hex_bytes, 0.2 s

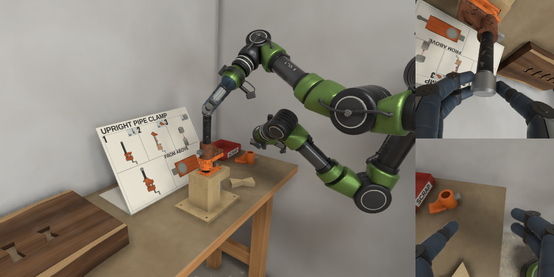R 249 383 992, 35 63 69, 91 -7 -40, 74, tips 0 -46 145, 12 45 147, -12 45 147. L 2 187 803, -60 79 12, -20 0 -98, 27, tips 0 22 144, 12 -23 146, -12 -21 146. Base. Camera 528, 0 33 94, 100 -1 0

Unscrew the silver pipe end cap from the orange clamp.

80080080080080080068E8008008008008008008008008007FA8027FE8357FA83CE768008488228007CC8198007C781A800800800
